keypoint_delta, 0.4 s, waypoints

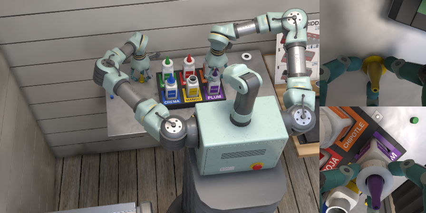R 213 1342 1127, 1 100 1, 30 0 -96, 40, tips 0 -26 145, 27 15 145, -24 15 145. L -118 1470 1224, 0 100 0, 82 0 -58, 34, tips 0 26 147, 21 -12 146, -22 -13 147. Base. Camera 1497, -2 81 58, 100 2 0

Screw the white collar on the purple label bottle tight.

R503503501549501473448500523t500527487i467480479m530481482 L500500500503500497496500503t500500500i500500500m500500500 B500500500
